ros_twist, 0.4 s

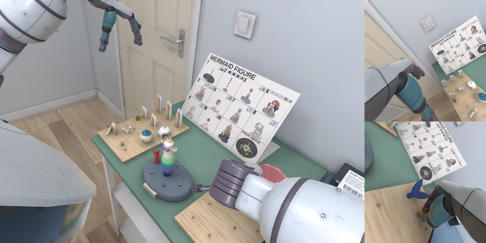R 688 -47 45, 27 -32 -91, 90 41 12, 0, tips 21 45 153, 25 69 155, 9 54 92. L 636 562 330, 0 0 -100, -100 0 0, 119, tips 21 14 152, 30 -130 154, 6 -130 154. Camera 239 -167 609, 57 56 -60, 74 -67 8

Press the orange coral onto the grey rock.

right_twist: {linear: {x: -0.002, y: -0.001, z: 0.025}, angular: {x: 0.00, y: 0.00, z: 0.00}}
right_gripper: {position: 0.000}
right_thumb: {thumb_x: 0.005, thumb_y: 0.041, thumb_z: -0.021}
right_index: {index_x: 0.009, index_y: -0.038, index_z: -0.022}
right_middle: {middle_x: 0.000, middle_y: -0.002, middle_z: -0.011}
left_twist: {linear: {x: 0.000, y: 0.000, z: 0.000}, angular: {x: 0.00, y: 0.00, z: 0.00}}
left_gripper: {position: 0.119}
left_thumb: {thumb_x: 0.000, thumb_y: 0.000, thumb_z: 0.000}
left_index: {index_x: 0.000, index_y: 0.000, index_z: 0.000}
left_middle: {middle_x: 0.000, middle_y: 0.000, middle_z: 0.000}
